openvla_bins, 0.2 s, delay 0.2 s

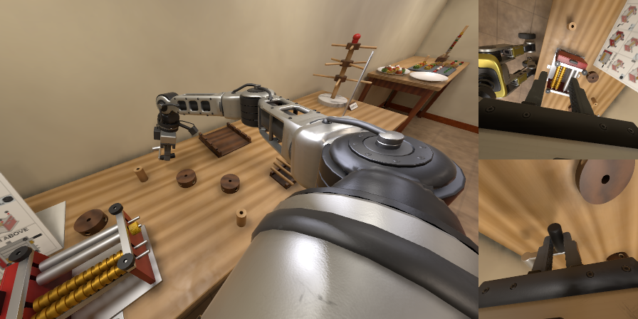R -280 -17 621, -30 77 57, 31 64 -70, 19. L -384 82 -6, 0 74 67, -67 -50 55, 37. Base. Head -52 42. Camera 1324, 0 -74 -67

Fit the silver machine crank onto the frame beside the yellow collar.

128 127 127 128 128 128 0 128 128 128 128 128 128 85 128 128 128 128 128
